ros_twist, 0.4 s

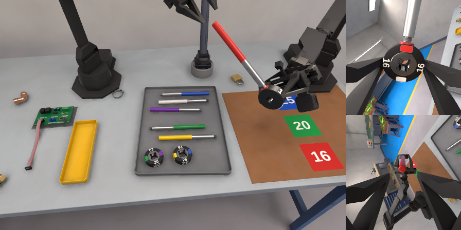R 303 -47 410, 53 61 -58, -38 -45 -81, 48. L 444 112 256, 74 -68 4, -43 -51 -74, 59. Camera 839 -132 647, -67 -1 -75, 2 100 -2

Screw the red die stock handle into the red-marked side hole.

right_twist: {linear: {x: 0.019, y: 0.009, z: -0.007}, angular: {x: 0.00, y: 0.00, z: 0.05}}
right_gripper: {position: 0.048}
left_twist: {linear: {x: 0.000, y: 0.000, z: 0.000}, angular: {x: 0.00, y: 0.00, z: 0.00}}
left_gripper: {position: 0.049}
